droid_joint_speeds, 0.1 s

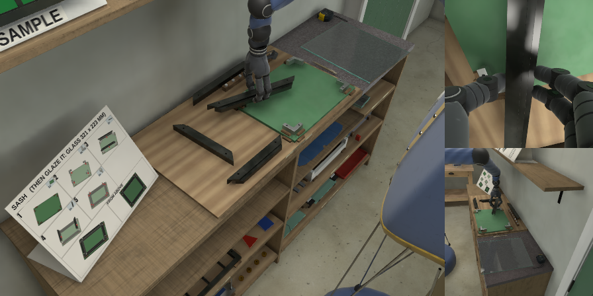R joints 102 43 -125 103 -62 2 -2, 745 -305 91, 0 0 -100, -87 49 0, 32, tips 0 -26 176, 15 29 177, -15 28 178. Torso joints 831. Base. Camera 163 823 1124, 37 -58 -73, -84 -54 0

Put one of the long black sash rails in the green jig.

[-0.05, 0.25, 0.12, -0.18, -0.18, 0.01, -1.22, 0.88, 0.000, 0.000, 0.000, 0.000, 0.000, 0.000, 0.000, 0.000, 0.000, -0.015, 0.000, 0.000, 0.00]
